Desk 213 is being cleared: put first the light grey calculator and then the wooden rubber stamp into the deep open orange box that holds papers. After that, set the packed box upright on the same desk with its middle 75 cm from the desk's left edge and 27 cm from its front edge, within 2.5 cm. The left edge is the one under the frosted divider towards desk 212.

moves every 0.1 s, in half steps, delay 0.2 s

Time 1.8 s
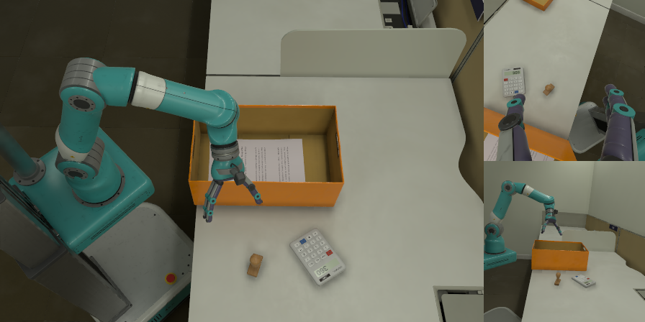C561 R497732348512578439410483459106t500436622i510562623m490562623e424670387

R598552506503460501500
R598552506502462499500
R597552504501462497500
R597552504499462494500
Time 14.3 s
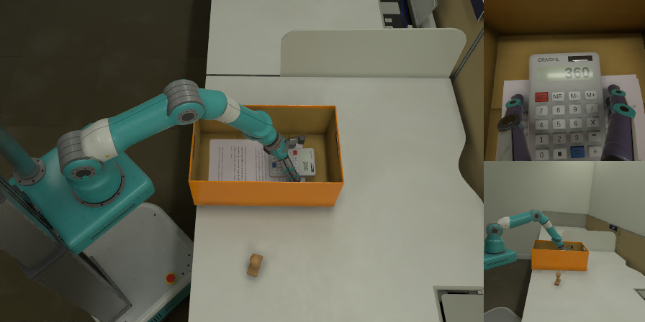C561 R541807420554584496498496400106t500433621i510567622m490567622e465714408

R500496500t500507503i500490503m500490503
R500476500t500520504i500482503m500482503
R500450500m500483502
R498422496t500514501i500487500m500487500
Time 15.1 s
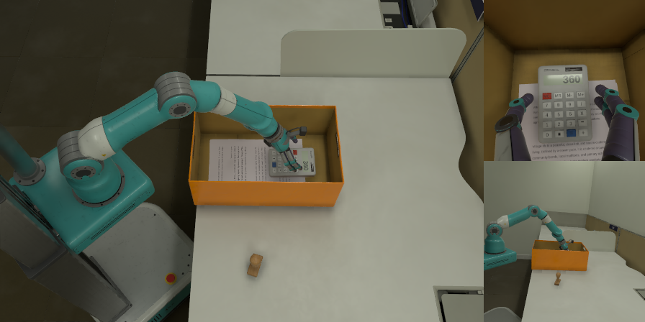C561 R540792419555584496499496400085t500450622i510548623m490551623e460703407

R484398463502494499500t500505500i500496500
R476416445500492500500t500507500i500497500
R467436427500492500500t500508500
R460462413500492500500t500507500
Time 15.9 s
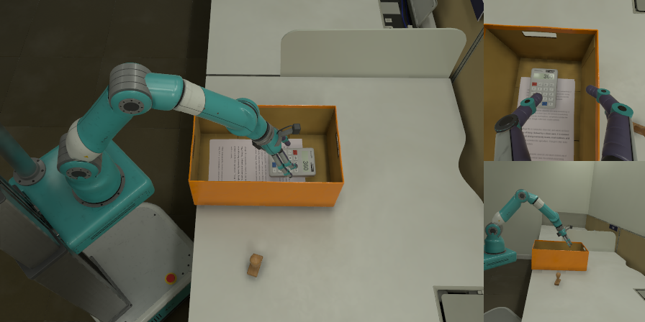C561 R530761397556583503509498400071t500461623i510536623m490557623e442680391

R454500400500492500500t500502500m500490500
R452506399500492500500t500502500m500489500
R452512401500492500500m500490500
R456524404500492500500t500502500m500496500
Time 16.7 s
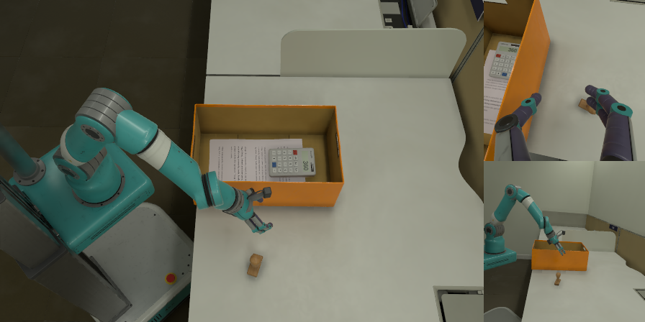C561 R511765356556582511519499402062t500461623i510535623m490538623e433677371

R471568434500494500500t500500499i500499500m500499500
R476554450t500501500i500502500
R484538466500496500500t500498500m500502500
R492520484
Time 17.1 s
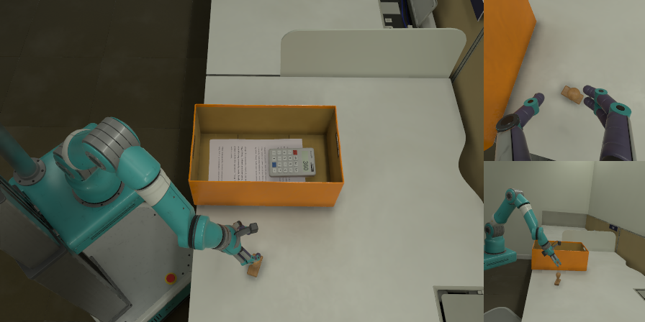C561 R504779340556582514524500403053t500465622i510532623m490534623e437684359

R497508495
hold
hold
R507516501t500505500i500495500m500495500
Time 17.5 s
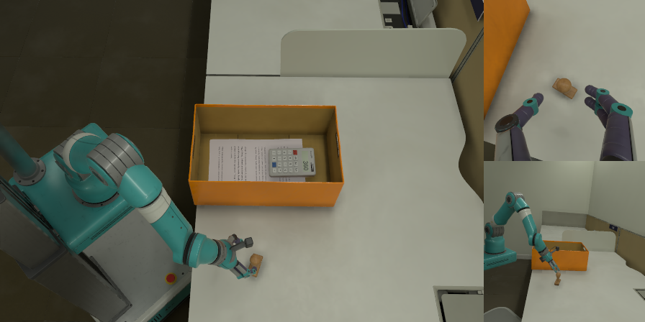C561 R501784335555582515526501403058t500463622i510535623m490536623e438687354

R514532502
R519544502t500505500i500495500m500495500
R519546502t500502500i500499500m500499500
R517540503t500504500i500497500m500497500
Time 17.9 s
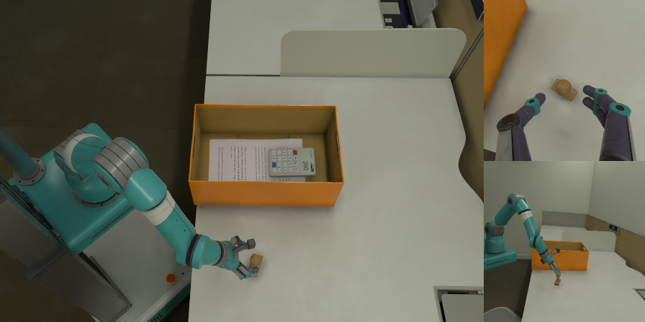C561 R503789336555582515526500403051t500467622i510532623m490532623e440690353

R512532503t500503500
R507518501t500505499i500496499m500496499
Rt500501500i500499500m500498500
hold
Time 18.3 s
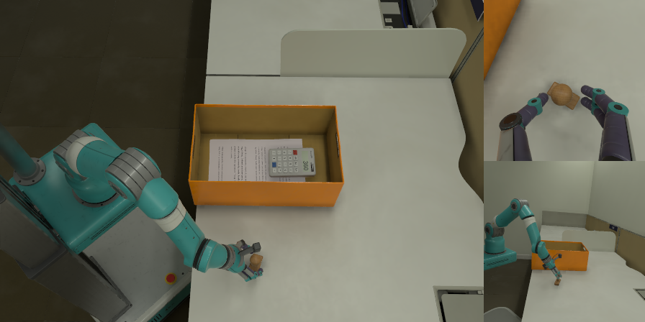C561 R507797336555582515526501403044t500470622i510529623m490529623e445696351

R500500500
Rt500504500i500496500m500496500
Rt500512500i500488500m500488500
Ri500488500m500488500
Rt500512500i500488500m500488500
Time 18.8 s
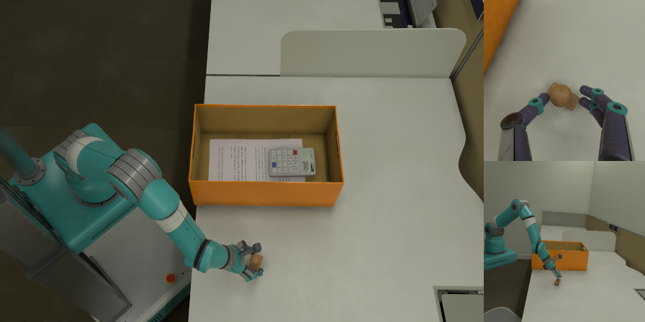C561 R507797336555582515526500403039t500473622i510527623m490526623e446696351

Rt500502499i500498499m500499499
Rt500507497i500494497m500497498
Rt500512495i500490496m500493497
Rt500513495
Rt500514495i500488496m500491497
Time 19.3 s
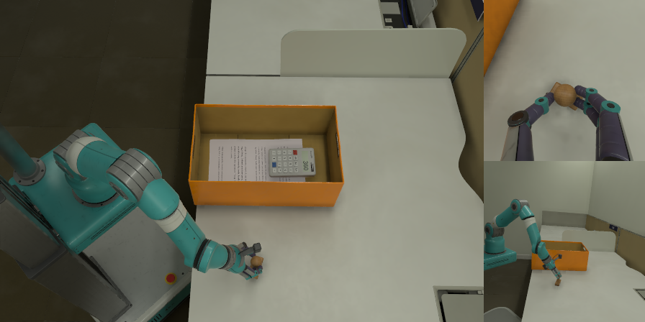C561 R507797336555582515526500403025t500480622i510520623m490518623e446696351

hold
Rt500509498i500491498m500495499
Rt500509497
hold
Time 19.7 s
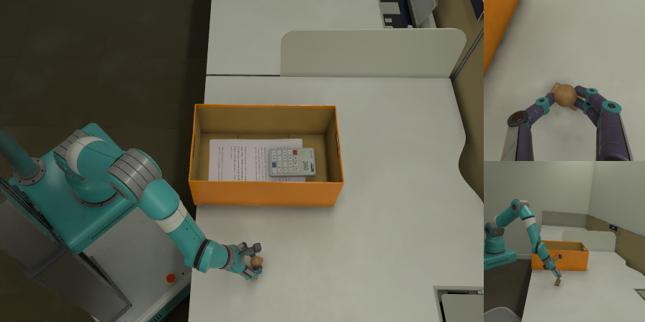C561 R507797336555582515526500403023t500481622i510520623m490517622e446697351

R500496500
R499478503
R498454505500498500500
R499430516500494500500
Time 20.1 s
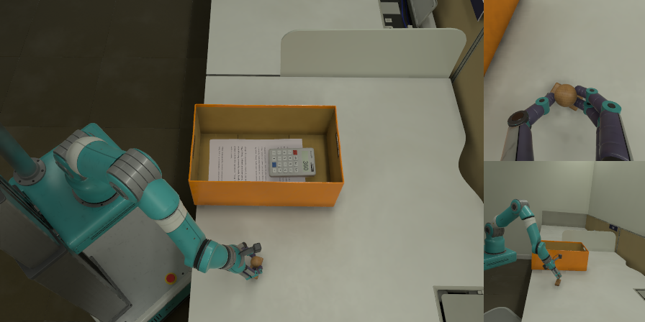C561 R507797336555582515526500403023t500481622i510520623m490518623e446696351

R502416528500490500500
R501406539500486500500i500490497m500493498
R499402545500484500500t500511497i500489497
R500400547500482500500t500512495i500488496m500491497
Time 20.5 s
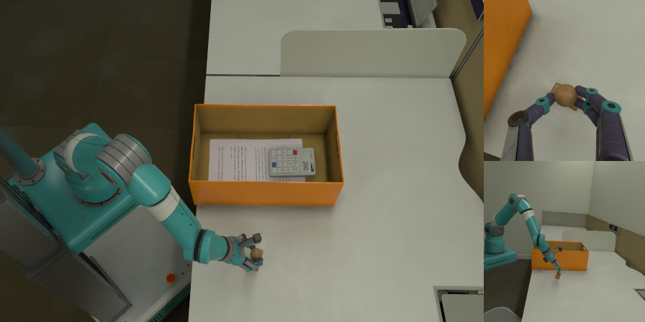C561 R507784339555582517529500404023t500481622i510520623m490518623e441688356

R501404553500482500500t500513495i500487496
R501410562501480502500
R500418573501480502500
R501432586500480500500
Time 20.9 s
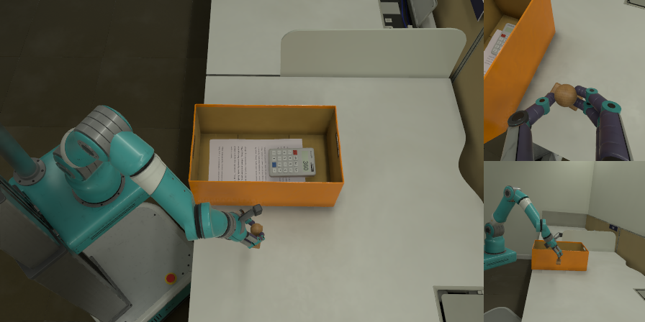C561 R506763349553582523540499409023t500482622i510520623m490517623e432678366

R500446598502480499500
R501464604503480501500
R500478606503480501500
R499490609502482499500
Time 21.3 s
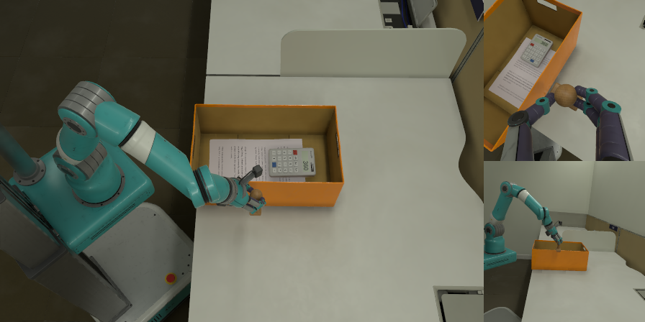C561 R506749367549582530553499415023t500482622i510520623m490517623e426672375

R500498611502482499500
R500500611500482500500
R500500611500482500500
R500500606502484499500
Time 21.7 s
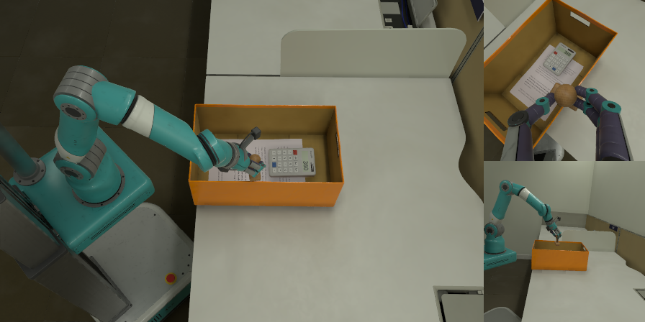C561 R506746389545582536563500423023t500482622i510520623m490517623e423670382

R499502600503484501500
R501508575503486501500
R500514547502490499500
R501510520
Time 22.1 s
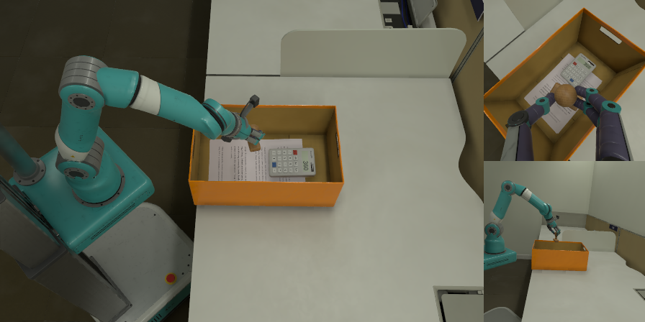C561 R506746411540582541572500431023t500482622i510520623m490517623e424670388

R501504506t500508497i500490497m500495498
Rm500495499
hold
R500504500t500509497i500491497
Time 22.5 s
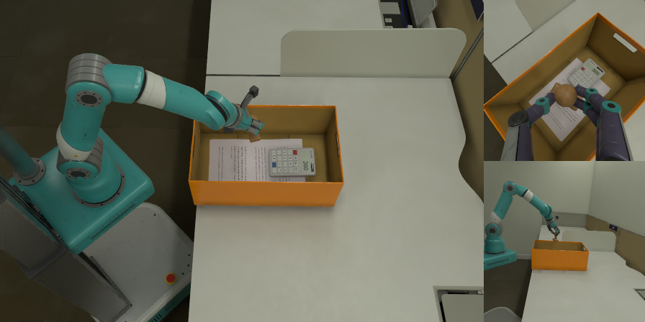C561 R506748418538582543575500434023t500481622i510520623m490517623e426671390

R500524500
R500550500
R499578498
R499598498
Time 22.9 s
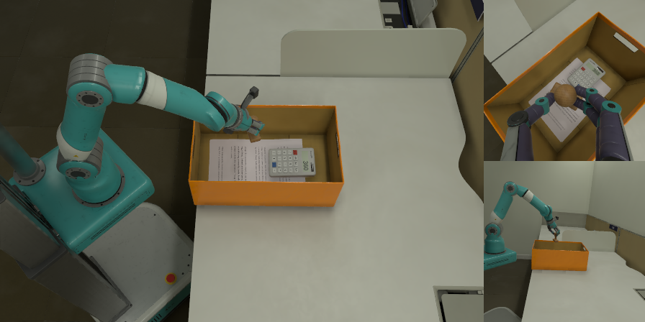C561 R506750418538582543575500434023t500481622i510520623m490517623e427671390

R499608498t500510497i500490497
R499610498t500511496i500489497m500493498
R499606498t500513496i500488497m500492498
R499598498t500513495i500488496m500492497
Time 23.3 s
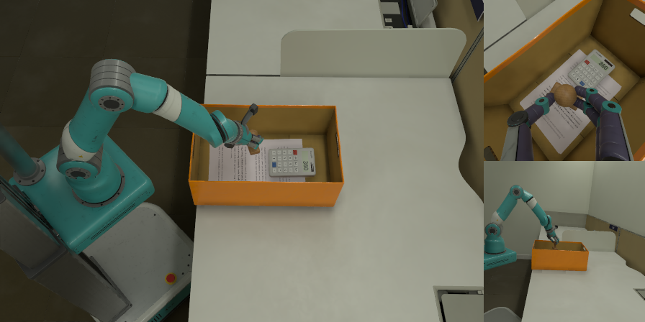C561 R506769418538582543575500434023t500481622i510520623m490517623e437677390

R499574498500502500500
R501554497
R500538500
R500530500t500509497i500491497m500496499
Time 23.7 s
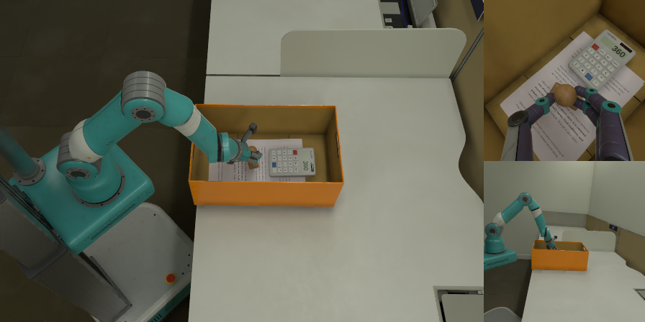C561 R506789417538582543575500434023t500481622i510520623m490517623e450686391

R500518500
hold
hold
hold
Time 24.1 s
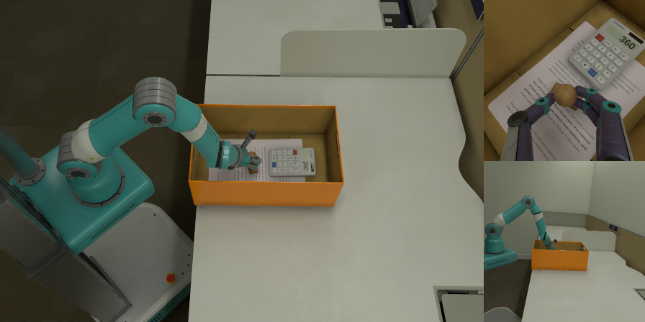C561 R505796417538582543574500433023t500481622i510520623m490518623e454691391

Rt500504499i500495499m500497499
Rt500499500i500499500m500499500
Rt500499500i500502500m500502500
Rt500498500i500503500m500503500
Rt500497500i500504500m500505500
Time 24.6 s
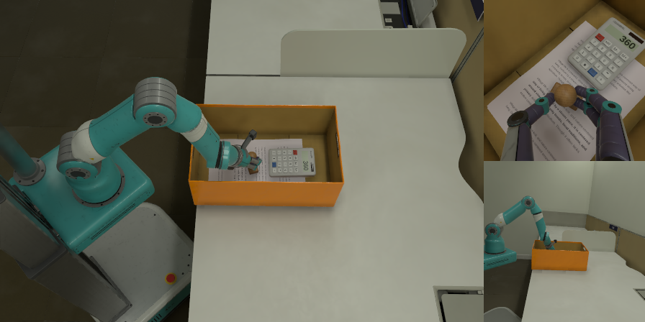C561 R506796417538582543574500433025t500480622i510521623m490518623e454691391

Rt500493500i500506500m500508500
Ri500504500
hold
hold
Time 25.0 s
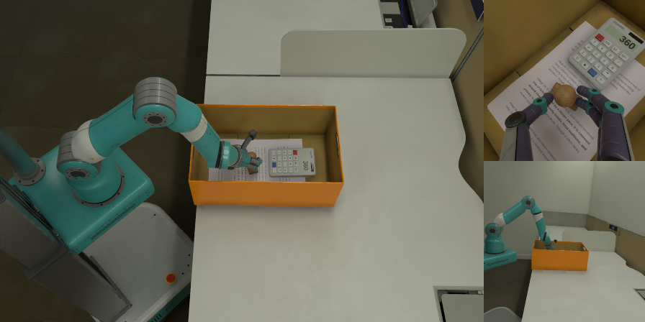C561 R506796417538582543574500433033t500476622i510525623m490522623e454691391

hold
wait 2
R501494502503504505500
R499486503505510511500
R499478503506514517500
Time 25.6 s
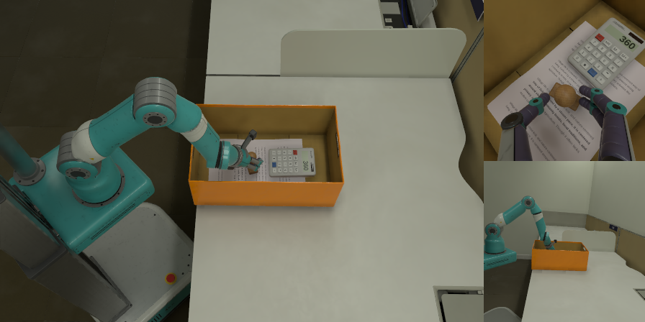C561 R506796417538582543574500433040t500472622i510527623m490527623e454691391

R499472503509518523500
R499470503509522524500
R497468504510524526500
R497464508509524527500
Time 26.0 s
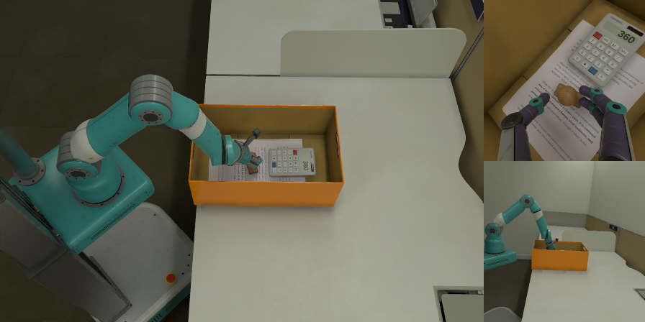C561 R505791418533584543567512427040t500472622i510527623m490527623e452688391

R502460513506524526500
R503456521501524524500
R506452531494524525500
R506448539487526519500
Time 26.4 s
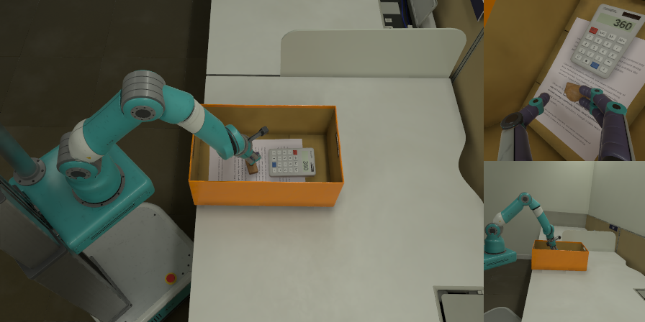C561 R505784419525587543550527418040t500472622i510527623m490527623e448685392

R509446547482528513500
R511448550479528508500
R512454552479528501500
R511464555478528495500
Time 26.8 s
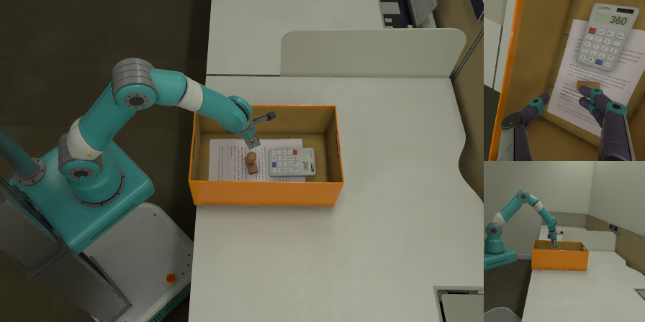C561 R506773427520593532531525408040t500472622i510527623m490527623e443682398

R511474555478528491500
R511486555481528489500
R512494552483526488500
R508498540489520490500
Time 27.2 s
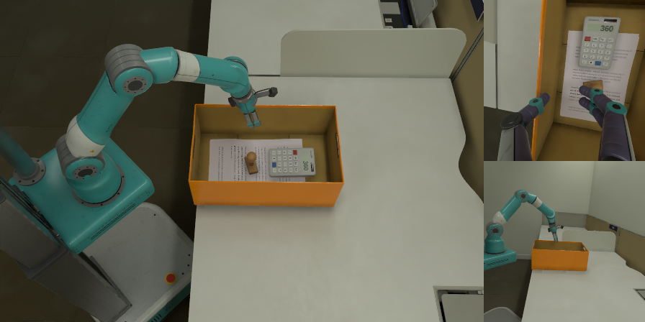C561 R508765438526596513512510401041t500472622i510527623m490527623e440681407

R505498529492512493500
R502498514496506495500
hold
hold
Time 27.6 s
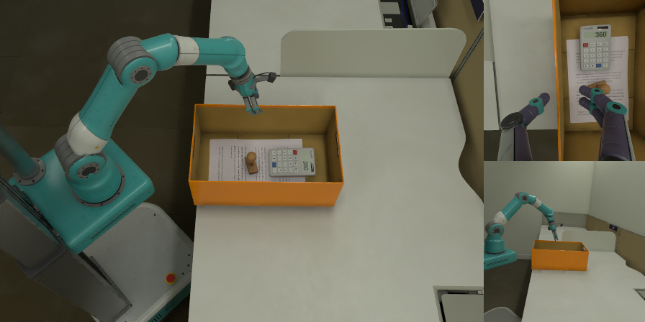C561 R510764446533594500498501400041t500472622i510527623m490527623e440685414

hold
R503516501t500508500i500491500m500492500
R504534500t500512500i500488500m500488500
R506546499t500512500i500488500m500488500
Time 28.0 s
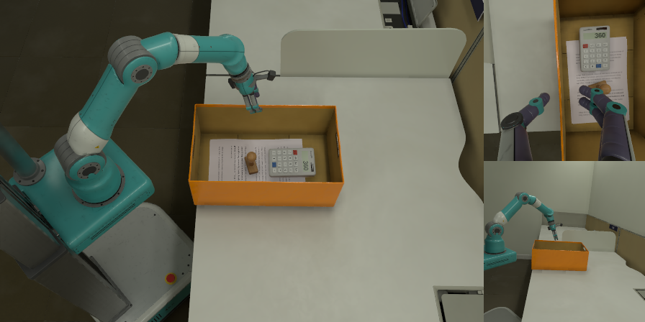C561 R510764447534594499497500400041t500472622i510527623m490527623e440685415

R508548498t500503499i500497499m500498499
R506542499t500507497i500494498m500494498
R504536500t500511496i500491497m500492497
R503520501t500513495i500490497m500490497
